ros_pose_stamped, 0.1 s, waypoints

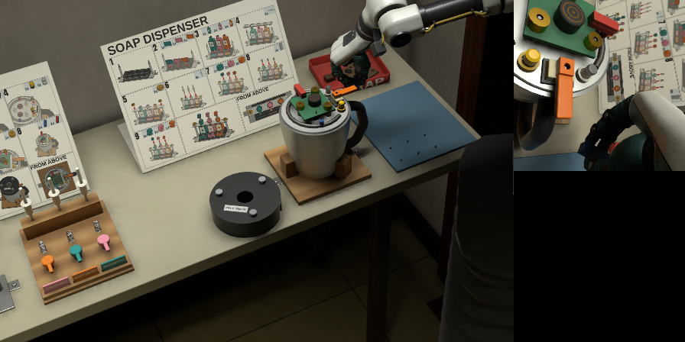R 372 -484 955, -20 -15 -97, 98 4 -20, 7, tips 15 35 124, 24 56 126, 6 58 125, -10 42 56, -22 42 51. Base. Camera 202 1001 2150, 19 -69 -70, -98 -20 -7
pose: {position: {x: 0.3721, y: -0.4837, z: 0.9551}, orientation: {x: -0.681, y: -0.721, z: 0.122, w: 0.021}}
gripper: {position: 0.0070}
thumb: {thumb_x: 0.0154, thumb_y: 0.0350, thumb_z: 0.1241}
index: {index_x: 0.0241, index_y: 0.0564, index_z: 0.1255}
middle: {middle_x: 0.0061, middle_y: 0.0575, middle_z: 0.1250}
ring: {ring_x: -0.0099, ring_y: 0.0423, ring_z: 0.0561}
little: {little_x: -0.0218, little_y: 0.0420, little_z: 0.0510}
base: {forward: 0.0000, left: 0.0000, turn_left: 0.000}

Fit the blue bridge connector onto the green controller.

pose: {position: {x: 0.3837, y: -0.4711, z: 0.9880}, orientation: {x: -0.651, y: -0.746, z: 0.137, w: 0.014}}
gripper: {position: 0.0000}
thumb: {thumb_x: 0.0177, thumb_y: 0.0520, thumb_z: 0.1180}
index: {index_x: 0.0223, index_y: 0.0476, index_z: 0.1219}
middle: {middle_x: 0.0055, middle_y: 0.0503, middle_z: 0.1214}
ring: {ring_x: -0.0094, ring_y: 0.0411, ring_z: 0.0571}
little: {little_x: -0.0213, little_y: 0.0416, little_z: 0.0512}
base: {forward: -0.0003, left: -0.0002, turn_left: -0.001}
